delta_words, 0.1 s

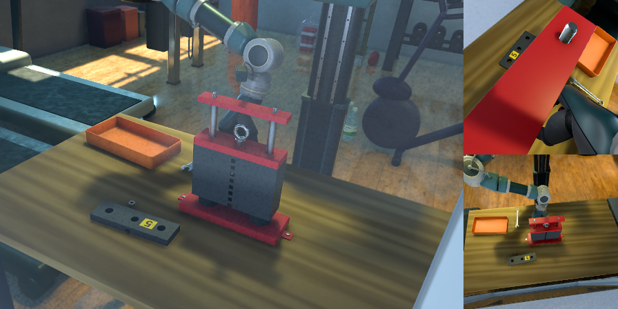R 65 459 804, 37 85 -37, -82 48 29, 20, tips 15 29 125, 24 65 125, 6 63 126, -10 40 66, -22 39 60. Base. Camera 1395, 4 49 87, 100 -7 0

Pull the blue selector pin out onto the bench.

R near 1 tipaway 0 close 1t500499500i500495500m500500499r500500500l501500500
